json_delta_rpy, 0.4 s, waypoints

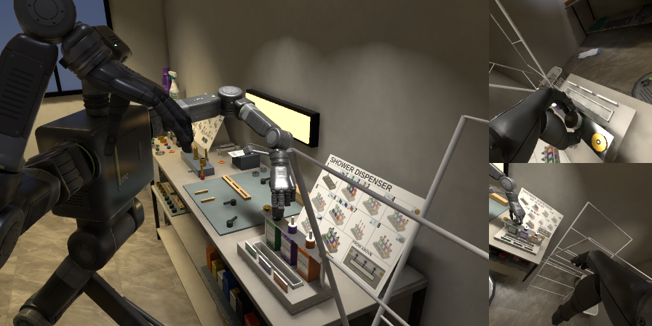R 322 -343 549, 0 0 -100, 89 45 0, 96, tips 15 -12 123, 21 106 124, 4 106 125, -13 107 122, -28 104 102. L 463 160 170, 0 1 -100, -23 97 1, 41, tips 15 -19 125, 24 -75 125, 6 -75 125, -10 -40 66, -21 -39 59. Base. Camera 596 -845 736, -21 90 -37, 98 22 -2

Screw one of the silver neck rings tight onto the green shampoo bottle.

{"right": {"position": {"x": 0.4, "y": -0.3, "z": -0.5}, "rotation": {"roll": 0.1, "pitch": 0.0, "yaw": -0.2}, "thumb": {"thumb_x": 0.0, "thumb_y": 0.1, "thumb_z": 0.0}}, "left": {"position": {"x": -0.3, "y": -0.2, "z": -0.2}, "rotation": {"roll": -0.2, "pitch": -0.1, "yaw": 28.8}, "grip": 0.44, "thumb": {"thumb_x": 0.4, "thumb_y": -0.2, "thumb_z": 0.0}, "index": {"index_x": 0.0, "index_y": -1.1, "index_z": 0.9}, "middle": {"middle_x": 0.0, "middle_y": -0.9, "middle_z": 0.0}, "ring": {"ring_x": 0.0, "ring_y": -0.7, "ring_z": -1.1}, "little": {"little_x": 0.2, "little_y": 0.0, "little_z": 0.1}}, "base": {"forward": -0.1, "left": -0.2, "turn_left": 0.0}}
